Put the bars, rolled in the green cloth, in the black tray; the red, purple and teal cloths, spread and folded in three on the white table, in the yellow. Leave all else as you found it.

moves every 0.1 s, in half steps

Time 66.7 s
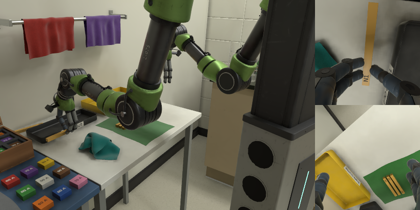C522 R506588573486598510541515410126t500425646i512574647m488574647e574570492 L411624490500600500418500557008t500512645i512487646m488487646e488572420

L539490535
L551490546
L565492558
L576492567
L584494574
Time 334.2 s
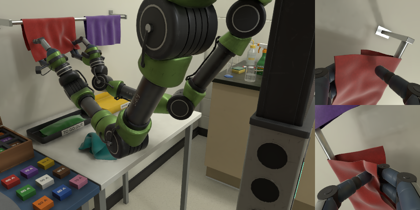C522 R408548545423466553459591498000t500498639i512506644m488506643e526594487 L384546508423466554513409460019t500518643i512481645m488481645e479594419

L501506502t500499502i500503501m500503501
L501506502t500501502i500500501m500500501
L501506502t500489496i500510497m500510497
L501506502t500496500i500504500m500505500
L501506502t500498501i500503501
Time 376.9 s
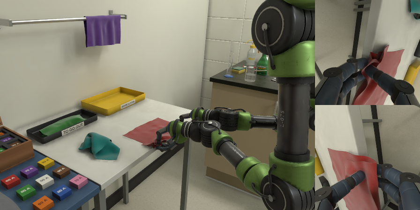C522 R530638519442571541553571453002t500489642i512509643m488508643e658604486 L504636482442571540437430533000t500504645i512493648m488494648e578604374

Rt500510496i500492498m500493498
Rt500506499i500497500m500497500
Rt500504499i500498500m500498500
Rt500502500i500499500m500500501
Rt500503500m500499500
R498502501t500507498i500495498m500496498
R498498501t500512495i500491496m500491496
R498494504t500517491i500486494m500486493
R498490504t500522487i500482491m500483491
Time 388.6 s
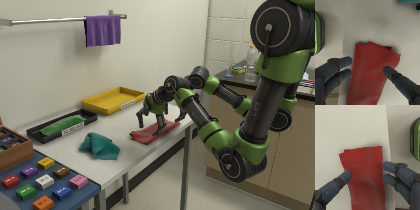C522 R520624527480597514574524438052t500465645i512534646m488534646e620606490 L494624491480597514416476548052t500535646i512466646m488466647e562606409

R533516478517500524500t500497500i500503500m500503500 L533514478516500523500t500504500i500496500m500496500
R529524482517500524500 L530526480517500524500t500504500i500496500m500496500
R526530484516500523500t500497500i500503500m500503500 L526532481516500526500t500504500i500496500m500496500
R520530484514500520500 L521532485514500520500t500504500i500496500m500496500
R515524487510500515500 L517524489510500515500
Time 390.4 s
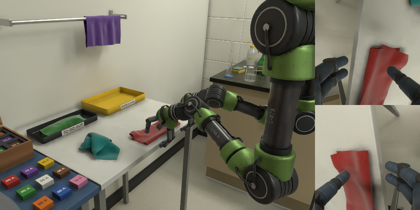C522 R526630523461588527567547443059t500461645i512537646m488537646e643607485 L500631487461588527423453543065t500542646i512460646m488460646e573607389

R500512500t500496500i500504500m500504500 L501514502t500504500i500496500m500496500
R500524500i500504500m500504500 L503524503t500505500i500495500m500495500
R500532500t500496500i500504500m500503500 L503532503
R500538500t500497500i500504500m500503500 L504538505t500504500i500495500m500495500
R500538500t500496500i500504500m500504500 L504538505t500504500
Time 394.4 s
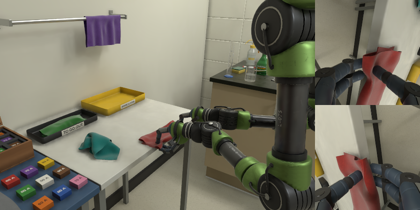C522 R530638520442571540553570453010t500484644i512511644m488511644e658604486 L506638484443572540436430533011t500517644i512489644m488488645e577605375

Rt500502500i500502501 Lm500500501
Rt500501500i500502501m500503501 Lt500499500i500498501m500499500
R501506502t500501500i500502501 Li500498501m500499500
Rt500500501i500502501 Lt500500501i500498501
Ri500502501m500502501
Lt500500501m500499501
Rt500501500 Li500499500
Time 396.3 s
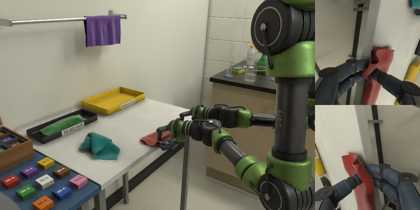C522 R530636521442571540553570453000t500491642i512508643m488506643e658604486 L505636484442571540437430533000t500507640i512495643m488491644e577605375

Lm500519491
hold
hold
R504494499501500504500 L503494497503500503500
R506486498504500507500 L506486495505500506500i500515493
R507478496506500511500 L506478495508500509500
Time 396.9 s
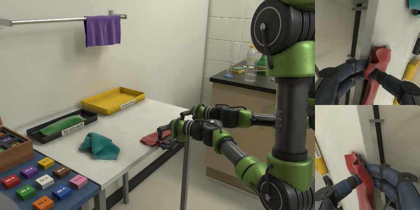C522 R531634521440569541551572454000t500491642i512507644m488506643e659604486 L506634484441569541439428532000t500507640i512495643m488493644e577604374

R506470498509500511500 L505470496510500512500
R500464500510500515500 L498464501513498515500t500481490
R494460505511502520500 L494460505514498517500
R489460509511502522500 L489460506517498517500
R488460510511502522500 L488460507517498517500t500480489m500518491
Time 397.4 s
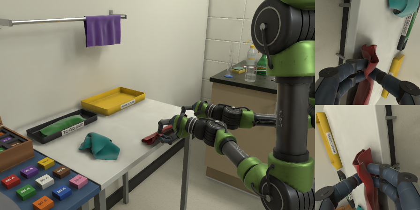C522 R530626522432557546541581459000t500491642i512507644m488506643e661603486 L504626485433557547447419524000t500507641i512494643m488493645e577604372

R491466508510502518500 L489468506514498514500i500516492
R494474505507502515500 L491474505510498512500
R497486503 Lm500519490
Rm500484493 Li500517492
R500498500
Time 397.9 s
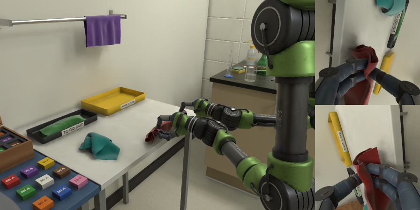C522 R528622523429550549534586462000t500491642i512507643m488506643e660603486 L503622486429550549452414519000t500506641i512494643m488493645e577604373

hold
Rt500522487i500483492m500484492 Lt500480488
hold
R501498502 L500498500
R497494505 L495494504
R488488510 L486488509502500499500
R475478520500502503500 L474478519503498500500
R463470528 L462468526504498499500
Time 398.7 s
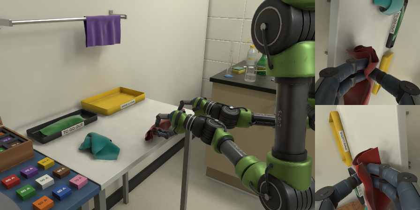C522 R526620524428550549533586462000t500491642i512507644m488506644e658604486 L501620487429550550452414518000t500506641i512494644m488493645e577605375

R451460538500502503500 L451458535
R442452542498502504500 L443452541504498499500
R439448545498502504500 L439448545504498502500
R439448545498502504500 L437448546506498501500
R443450544498502504500 L442450542506498501500
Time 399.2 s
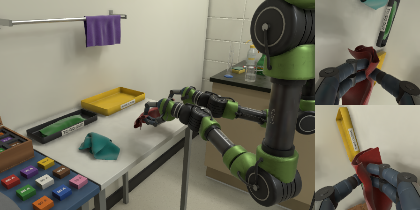C522 R514611533428548550530587460000t500491642i512507644m488506644e644607485 L489611496428548550452413515000t500506641i512494644m488493645e573607388

R449454539 L448454537
R460464530500502503500 L459462529503498500500
R474472522 L471472521
R486484511 L485484510
R495492504 L494492502
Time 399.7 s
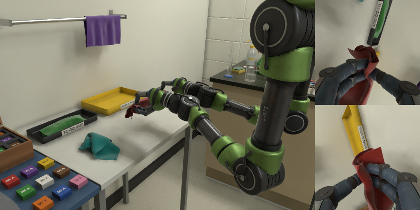C522 R505604540428547550528587459000t500491642i512507644m488506644e634607487 L480604503428547550452413512000t500506641i512494644m488493645e569607398

hold
hold
hold
hold
B504497500
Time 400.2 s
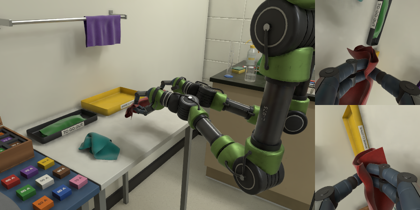C522 R505603540428547550528587459000t500491642i512507644m488506644e633607487 L480603503428547550452413512000t500506641i512494644m488493645e569607398

B512490500
B523481500
B533473501
R500506513498500501500 B541467501
R499504508 L498502507500500500500 B546463501
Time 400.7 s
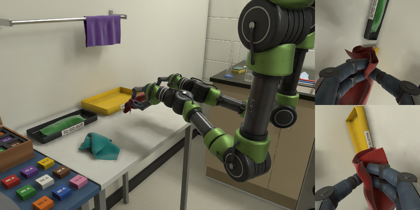C522 R500603556427547550528587460000t500491642i512507644m488506644e629607503 L475603519427547550452413512000t500506641i512494644m488493645e564607414

L498500501 B548461500
B547461500
B543464501
B538470501
B530476500
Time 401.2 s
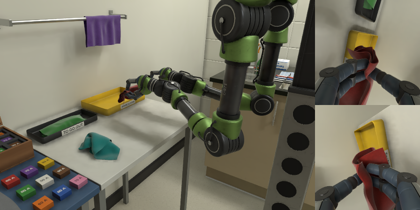C522 R491604586427547550528587459000t500491642i512507644m488506644e620607533 L466603549427547550452413512000t500506641i512494644m488493645e556607443

B520484500
hold
hold
hold
hold
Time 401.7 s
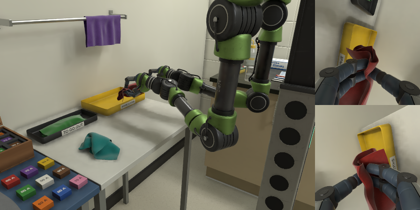C522 R490603591427547550528587460000t500491642i512507644m488506644e618607539 L465603554427547550452413512000t500506641i512494644m488493645e554607449

hold
hold
hold
hold
hold
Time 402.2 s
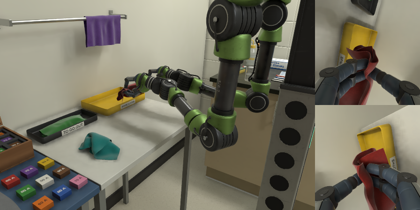C522 R489603592427547550528587459000t500491642i512507644m488506644e618607539 L464603555427547550452413512000t500506641i512494644m488493645e554607450

hold
hold
hold
hold
R502498499 L502498499
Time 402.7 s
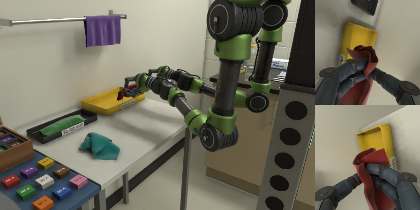C522 R489603591427547550528587459000t500491642i512507644m488506644e618607539 L464603555427547550452413512000t500506641i512494644m488493645e554607450

hold
R500498500 L500498500
R492498506 L492498506
R483500517 L481500515
R466500531 L463500530
R449502545 L446500542
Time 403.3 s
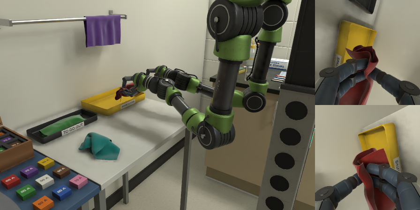C522 R485603595427547550528587459000t500491642i512507644m488506644e615607540 L460603558427547550452413512000t500506641i512494644m488493645e552607453

R432500556 L429500555
R421502565 L419502561
R416500568 L414502568
R418502570 L414502565
R423500563 L420500560
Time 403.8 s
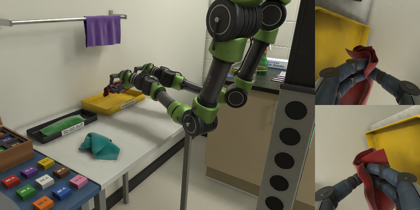C522 R467604609427547550528587459000t500491642i512507644m488506644e596605546 L442604572427547550452413512000t500506641i512494644m488493645e541604469

R430502557 L427502552
R437504546 L434504546
R443508544499502498500 L440508541499502498500
R446514539497502497500 L444514536
R448520537496500495500 L445520534497500497500
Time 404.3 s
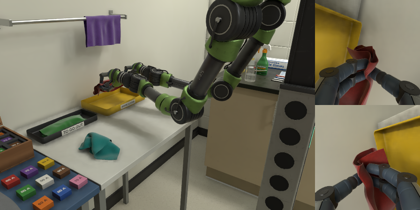C522 R453607619428548550529586458000t500491642i512507644m488506644e581599553 L428607583428548550451414513000t500506641i512494644m488493645e530597482

R453524534496500495500 L450526531496500495500
R458528531498500494500 L456528528495500494500
R468530524498500494500 L465528521495500494500
R480530516495500494500 L477530513496500493500
R491532508495500494500 L489532506495500494500
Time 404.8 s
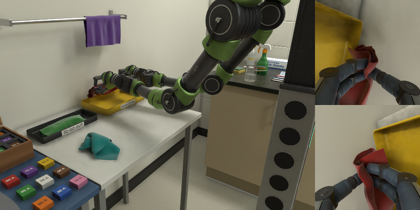C522 R445613625430553549533584456000t500491642i512507644m488506644e571593557 L420613588430553549448416516000t500506641i512494644m488493645e522591490

R500532503496500493500 L499534498495500494500
R506534498498498491500 L503534495493500495500
R509534495498498491500 L506532492493500495500
R512528493497498490500 L508526491494500492500
R515522493493500488500 L512522490491502489500
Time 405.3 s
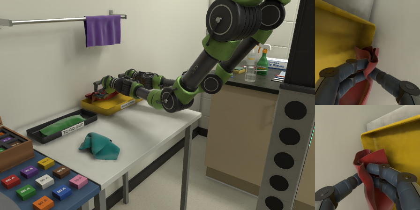C522 R446621624433558546538580455000t500491642i512507644m488506644e570592558 L420621588433558546444420520000t500506641i512494644m488493645e521590491

R518516490491500486500 L515516487490502488500
R521514488490500485500 L519514485489502486500
R523512487490498482500 L520512484487500485500
R524510485489498480500 L522512482486500483500
R523512487487498477500 L520512484484502480500
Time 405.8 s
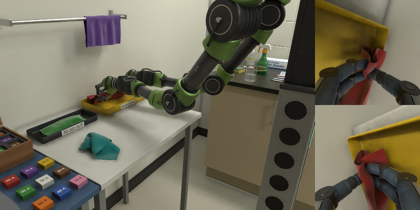C522 R450624622441569541548571449000t500491642i512507644m488506644e572593557 L424624585441569541436429527000t500506641i512494644m488493645e522591489

R520514486485498476500 L520514484482502478500
R520516486484496471500 L519514485480502475500
R518514488483496470500 L517514486478502474500
R518514488483496470500 L515514487477504472500
R517514489482496471500 L515514487477504472500
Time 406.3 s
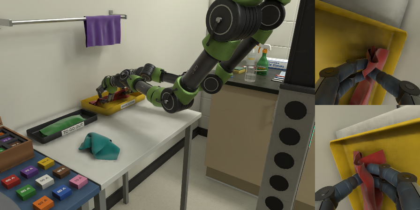C522 R454628619456584531562554443000t500491642i512507644m488506644e570592558 L428628582456584531425447538000t500506641i512494644m488493645e521590491

R515516490480496470500 L514514489477504472500
R512514493479496468500t500522488 L512514490477504469500
R512512493479498468500 L510514490477504469500
R511512494479498468500i500482491 L508512491477502469500
R511510494483498473500 L508510494481502474500
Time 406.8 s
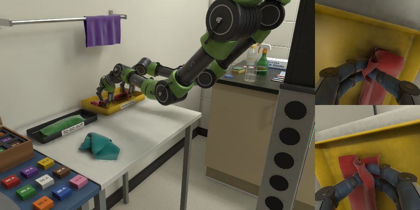C522 R456632617476596516573529438000t500492642i512508644m488507644e563587562 L430632581476596517416471547000t500506641i512494644m488493645e515584496

R507506496488498479500 L508508494486502480500
R507504496493498488500
L503500495496500495500m500519490
hold
hold
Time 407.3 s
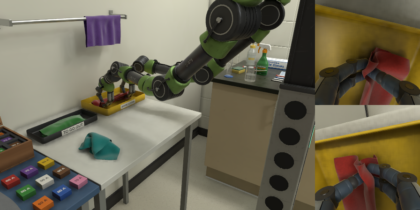C522 R457633617483598512575521437000t500492642i512508644m488507644e559583564 L431632580483598512415479548000t500506641i512494644m488493645e512580498

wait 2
R503496500503500503500
R504490499505500506500 L503498497501500502500
R506484498509502514500 L503496497504500505500
R506480498514502520500 L503494497505500509500
R506476498519502526500 L502492496506500511500
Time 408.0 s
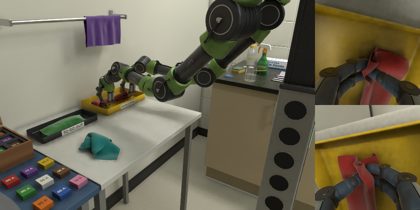C522 R457630617476596516573529438000t500492642i512508644m488507644e563586562 L431632580480597514416476548000t500506641i512494644m488493645e513582497

R506476498521502529500m500483491 L503492495507500512500
R507476496520502530500 L502492496507500512500
R506476498520502530500 L502494496509500514500
R504476499521502532500 L500492497509500514500
R502476499521502532500t500522487 L500492497510500515500
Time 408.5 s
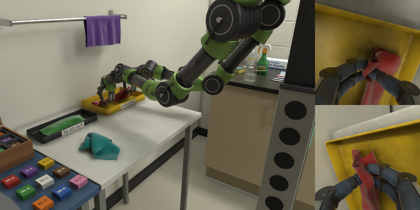C522 R457625617457585530563553443000t500492642i512507644m488507644e572594557 L431630580472594520418466546000t500506641i512494644m488493645e517586494

R498476501521504535500 L499492498511498517500
R496476501522504536500 L499492498514498517500
R494478502522504536500 L499492498514498517500
R493480501519502533500 L499490498513498515500
R493484501514502527500 L499492498509498514500
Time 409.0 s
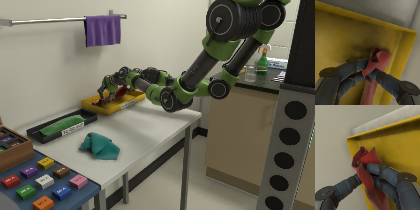C522 R455620618438566543545575451000t500492642i512507644m488507644e578598554 L430628581461588528423452542000t500506641i512494644m488493645e520590491

R494488499511500520500 L499494498506498511500
R499492498507500512500
hold
L502500496501500502500
hold
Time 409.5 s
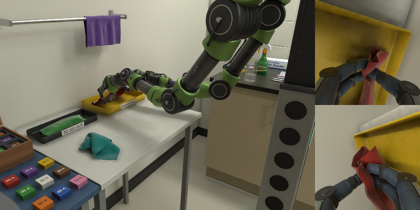C522 R454619618433558547538581455000t500492642i512507644m488507644e579598553 L430627581457585530425447540000t500506641i512494644m488493645e522591490

hold
hold
hold
hold
hold
hold
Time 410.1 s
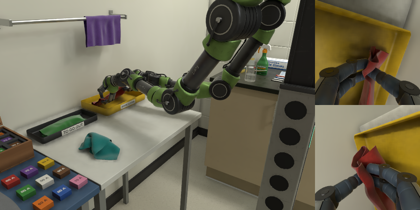C522 R454619618433558547538581455000t500492642i512507644m488507644e579598553 L430628581456585531425447539000t500506641i512494644m488493645e522591489

hold
hold
hold
hold
hold
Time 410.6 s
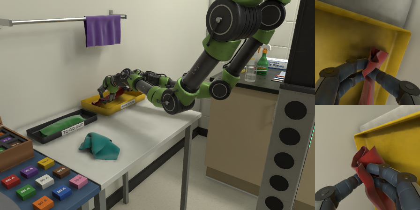C522 R454619618433558547538581455000t500492642i512507644m488507644e579598553 L430628581456585531425447539000t500506641i512494644m488493645e522591489

hold
hold
hold
hold
hold
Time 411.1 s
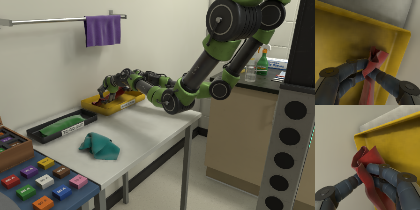C522 R454619618433558547538581455000t500492642i512507644m488507644e579598553 L430628581456585531425447539000t500506641i512494644m488493645e522591489

hold
hold
hold
hold
hold
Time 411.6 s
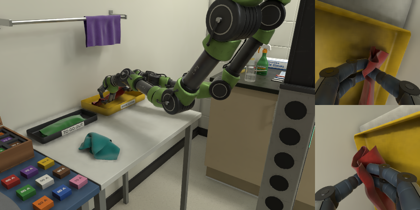C522 R454619618433558547538581455000t500492642i512507644m488507644e579598553 L430628581456585531425447539000t500506641i512494644m488493645e522591489

hold
hold
hold
hold
hold
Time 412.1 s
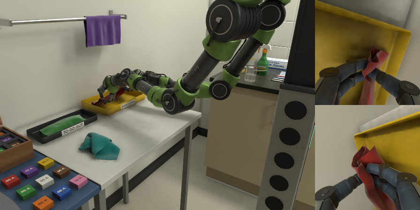C522 R454619618433558547538581455000t500492642i512507644m488507644e579598553 L430628581456585531425447539000t500506641i512494644m488493645e522591489

hold
hold
hold
hold
hold
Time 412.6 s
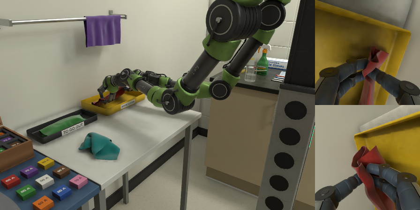C522 R454619618433558547538581455000t500492642i512507644m488507644e579598553 L430628581456585531425447539000t500506641i512494644m488493645e522591489

hold
hold
hold
hold
hold
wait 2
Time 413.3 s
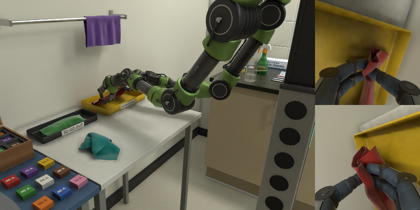C522 R454619618433558547538581455000t500492642i512507644m488507644e579598553 L430628581456585531425447539000t500506641i512494644m488493645e522591489

hold
hold
hold
R494496505502502506500 L500500497
R486494511505502509500
